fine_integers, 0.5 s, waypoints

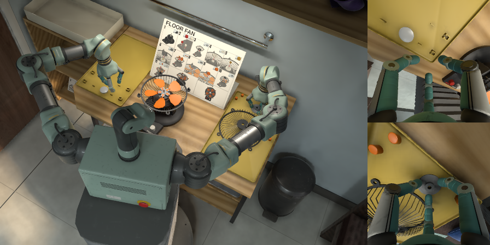R 583 -454 800, 0 0 -100, -18 -98 0, 38, tips 0 -25 147, 25 14 147, -24 13 147. L 505 233 885, -2 -12 -99, 74 -67 6, 45, tips 0 31 146, 26 -15 146, -26 -15 147. Base. Camera -461 -213 2167, 54 6 -84, 18 -98 5
58317,-45351,80041,-31284,2785,53,3804,0,-2473,14658,2543,1445,14699,-2365,1320,14709,50485,23279,88507,27772,12333,-1061,4469,0,3104,14616,2606,-1486,14626,-2596,-1503,14658,0,0,0

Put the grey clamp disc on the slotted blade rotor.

58414,-45300,79964,-31275,2770,76,2219,0,-1279,14259,1079,619,14100,-787,486,14032,53085,29717,82988,28541,13212,-24,4753,0,3210,14636,2735,-1543,14660,-2756,-1606,14698,1,0,1
